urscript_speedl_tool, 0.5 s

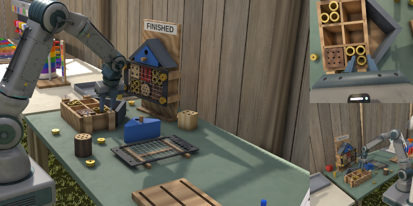R -183 513 1551, -17 94 29, 86 0 52, 33. Base. Camera 597, 1 30 95, 100 -3 0

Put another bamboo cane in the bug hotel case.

speedl(in_tool([0.058, -0.003, -0.089, 0.02, -0.07, -0.08]), a=5)
rq_move(178)
set_base([0.000, 0.000, 0.000])
